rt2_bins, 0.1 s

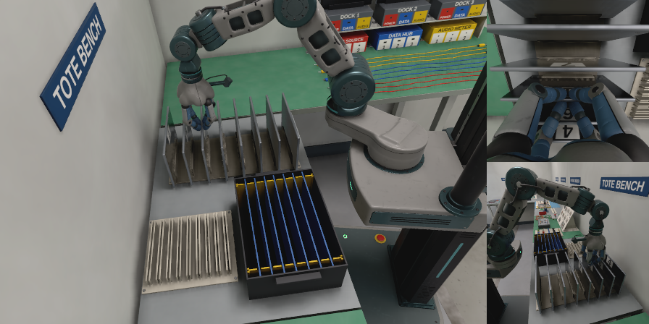R 619 -85 156, 0 0 -100, 52 85 0, 12, tips 0 -16 157, 16 0 157, 0 15 157, -15 0 157. Base. Camera 347 710 795, 13 -70 -70, -99 -12 -7

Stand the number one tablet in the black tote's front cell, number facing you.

0 128 128 128 128 128 128 255 128 130 127 125 128 126 128 126 126 131 128 126 128 128 128
